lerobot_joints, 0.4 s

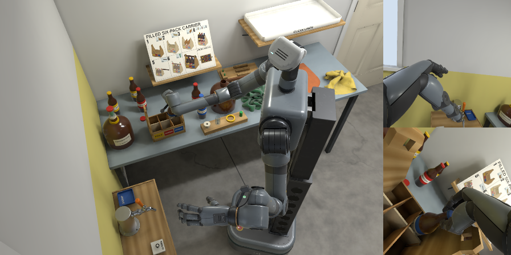R joints 36 14 -31 58 -19 -84 71, 671 -270 194, -8 -33 -94, 73 -67 17, 19, tips 17 28 123, 25 63 125, 6 64 125, -13 40 61. L joints -11 19 79 141 82 -87 32, 313 513 554, 70 -46 -55, -69 -64 -34, 96, tips 17 13 122, 29 -106 123, 6 -107 125, -18 -107 121. Torso joints 855. Base. Camera 153 973 1565, 19 -61 -77, -97 -24 -6
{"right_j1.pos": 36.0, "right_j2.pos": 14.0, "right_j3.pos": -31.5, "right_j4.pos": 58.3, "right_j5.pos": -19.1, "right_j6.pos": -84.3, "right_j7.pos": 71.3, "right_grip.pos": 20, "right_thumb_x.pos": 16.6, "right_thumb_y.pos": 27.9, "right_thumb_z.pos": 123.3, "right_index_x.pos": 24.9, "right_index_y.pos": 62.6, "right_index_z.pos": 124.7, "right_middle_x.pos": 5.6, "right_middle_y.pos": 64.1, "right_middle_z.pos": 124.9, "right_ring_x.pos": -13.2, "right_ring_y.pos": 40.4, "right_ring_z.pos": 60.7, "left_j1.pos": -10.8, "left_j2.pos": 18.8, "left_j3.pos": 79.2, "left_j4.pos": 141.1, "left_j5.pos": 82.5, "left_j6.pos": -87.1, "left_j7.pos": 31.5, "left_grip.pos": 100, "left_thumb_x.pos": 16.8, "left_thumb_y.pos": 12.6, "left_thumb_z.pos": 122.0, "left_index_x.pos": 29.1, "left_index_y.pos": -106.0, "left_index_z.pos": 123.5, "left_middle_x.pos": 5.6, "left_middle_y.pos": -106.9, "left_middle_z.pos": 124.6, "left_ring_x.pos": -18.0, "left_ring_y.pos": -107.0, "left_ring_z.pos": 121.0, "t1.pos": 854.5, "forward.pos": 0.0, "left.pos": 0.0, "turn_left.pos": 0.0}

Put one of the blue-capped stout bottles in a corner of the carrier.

{"right_j1.pos": 35.6, "right_j2.pos": 14.3, "right_j3.pos": -31.2, "right_j4.pos": 60.2, "right_j5.pos": -19.2, "right_j6.pos": -86.0, "right_j7.pos": 69.9, "right_grip.pos": 4, "right_thumb_x.pos": 19.9, "right_thumb_y.pos": 53.3, "right_thumb_z.pos": 114.9, "right_index_x.pos": 23.9, "right_index_y.pos": 49.2, "right_index_z.pos": 120.3, "right_middle_x.pos": 5.6, "right_middle_y.pos": 51.5, "right_middle_z.pos": 119.9, "right_ring_x.pos": -13.3, "right_ring_y.pos": 41.4, "right_ring_z.pos": 57.2, "left_j1.pos": -10.9, "left_j2.pos": 18.7, "left_j3.pos": 79.5, "left_j4.pos": 141.0, "left_j5.pos": 82.7, "left_j6.pos": -87.2, "left_j7.pos": 31.4, "left_grip.pos": 100, "left_thumb_x.pos": 16.8, "left_thumb_y.pos": 12.6, "left_thumb_z.pos": 122.0, "left_index_x.pos": 29.1, "left_index_y.pos": -105.9, "left_index_z.pos": 123.5, "left_middle_x.pos": 5.6, "left_middle_y.pos": -106.9, "left_middle_z.pos": 124.6, "left_ring_x.pos": -18.0, "left_ring_y.pos": -107.0, "left_ring_z.pos": 121.0, "t1.pos": 854.6, "forward.pos": 0.0, "left.pos": 0.0, "turn_left.pos": 0.0}
